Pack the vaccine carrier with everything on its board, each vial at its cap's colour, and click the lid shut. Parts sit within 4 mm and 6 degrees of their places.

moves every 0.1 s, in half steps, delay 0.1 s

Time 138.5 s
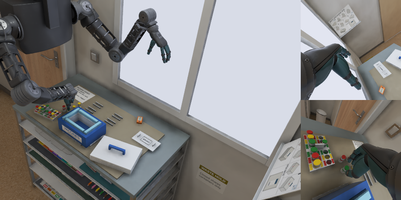C537 R402796605500600500476500597028t515525624i524568625m506568625r490540566e381702511 L531686594500600500422500563096t515512623i521394624m504394625r487393622e475711644

R499532506e488524516
R500522502i500495500m500495500
R500512500t500504500i500495500m500495500
R502506500t500504500i500495500m500495500
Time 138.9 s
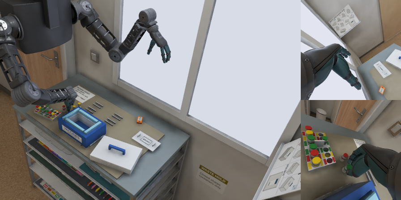C537 R401802606500600500476500597018t515530624i524563625m507563625r490540566e380706514 L531685594500600500422500563096t515512623i521394624m504394625r487393622e475711644

Rt500504500i500495500m500495500
R500502500t500501500i500499500m500499500
Rt500506498i499498499m500498499r500500499
R500500498t501511496i499496498m500496497r500500497
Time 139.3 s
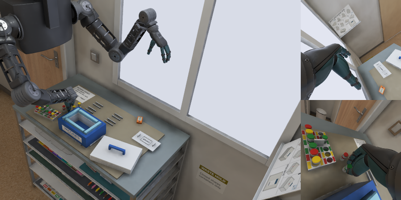C537 R402802606500600500476500597013t515531625i524560626m506560626r490540566e380707514 L531685594500600500422500563096t515512623i521394624m504394625r487393622e475711644

Rt501513496i499494498m499494497
R500496500r500500497
R500492502i499493498r500500497
R500482500m500494498
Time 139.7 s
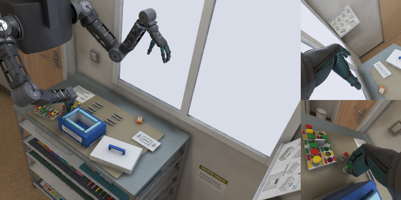C537 R401802606500600500476500597011t515533624i524560625m506560625r490540563e379707514 L531686594500600500422500563096t515512623i521394624m504394625r487393622e475711644

R496460499r500500497
R488438500502504500500
R460426500500514500500r500501497
R425430499500526502500
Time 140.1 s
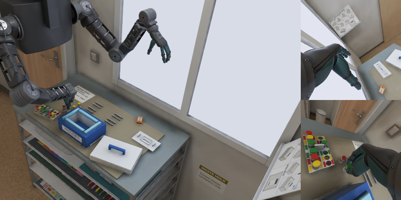C537 R401794606500600500477500597011t515533624i524559625m506559625r490540560e379703510 L531685594500600500422500563096t515512623i521394624m504394625r487393622e475711644

R397462500500536502500
R389496501502540502500r500501498
R410516504502532502500
R443520501500520502500
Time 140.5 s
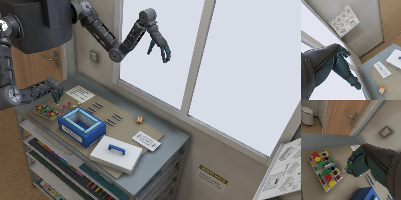C537 R381786606500600501501499600011t515533624i524559625m506559625r490541557e358706501 L531686594500600500422500563096t515512623i521394624m504394625r487393622e475711644

R476514500r500501499
R492504499500502500500
hold
hold
